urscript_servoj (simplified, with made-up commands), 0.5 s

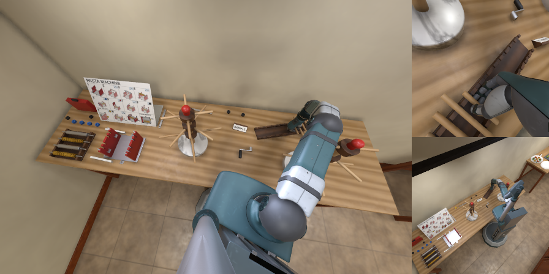R joints 10 81 49 50 -136, 695 -146 872, 35 -49 -80, -47 65 -60, 9, tips 15 35 125, 24 59 126, 7 59 126. Torso joints 807. Base. Camera -5 200 1737, 38 19 -90, 45 -89 0
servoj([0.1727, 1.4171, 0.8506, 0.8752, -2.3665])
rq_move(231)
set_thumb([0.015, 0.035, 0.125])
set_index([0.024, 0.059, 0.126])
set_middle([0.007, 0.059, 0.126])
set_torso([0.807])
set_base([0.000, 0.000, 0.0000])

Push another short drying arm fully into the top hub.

servoj([0.1736, 1.4186, 0.8472, 0.8766, -2.3670])
rq_move(255)
set_thumb([0.017, 0.054, 0.117])
set_index([0.022, 0.049, 0.122])
set_middle([0.006, 0.051, 0.121])
set_base([0.000, 0.000, -0.0003])
